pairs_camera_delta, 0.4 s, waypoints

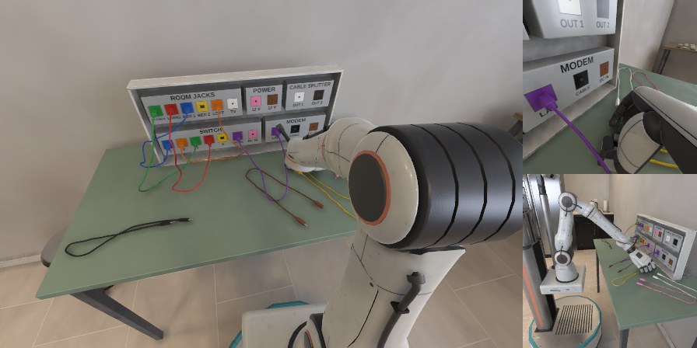R 142 -45 881, -28 30 91, 84 -38 39, 10, tips 25 44 155, 25 89 157, 9 62 105, -14 57 94, -30 55 85. Base. Camera 583, 0 -72 -70

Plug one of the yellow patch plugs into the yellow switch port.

position x=+9 y=+11 z=-11 rotation rx=+0.1 ry=+0.0 rz=+0.0 grip=-1 thumb thumb_x=+0 thumb_y=+0 thumb_z=+0 index index_x=+0 index_y=-1 index_z=+0 middle middle_x=+0 middle_y=+0 middle_z=+1 ring ring_x=+0 ring_y=+0 ring_z=+1 little little_x=+0 little_y=+0 little_z=+0 | base forward=+0 left=+0 turn_left=+0.0
